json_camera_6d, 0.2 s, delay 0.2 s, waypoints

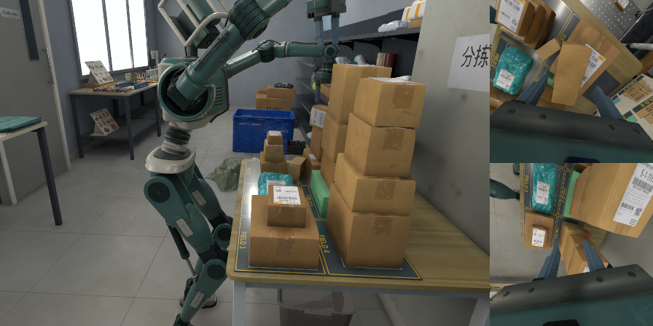R 256 -375 981, 15 92 36, 89 -29 34, 44. L 375 -294 1467, -3 94 34, 93 -10 35, 86. Base. Camera 1307, 3 -94 -34
{"right": {"position": [0.256, -0.375, 0.981], "rotation": [-0.420, -0.273, 0.865, 0.894, -0.287, 0.344], "gripper": 0.044}, "left": {"position": [0.375, -0.294, 1.467], "rotation": [-0.358, -0.327, 0.875, 0.933, -0.099, 0.345], "gripper": 0.086}, "base": [0.000, 0.000, 0.000]}

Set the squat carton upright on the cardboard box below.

{"right": {"position": [0.256, -0.376, 0.981], "rotation": [-0.428, -0.275, 0.861, 0.891, -0.287, 0.352], "gripper": 0.044}, "left": {"position": [0.373, -0.260, 1.480], "rotation": [-0.338, -0.328, 0.882, 0.941, -0.092, 0.326], "gripper": 0.086}, "base": [0.000, 0.000, 0.000]}
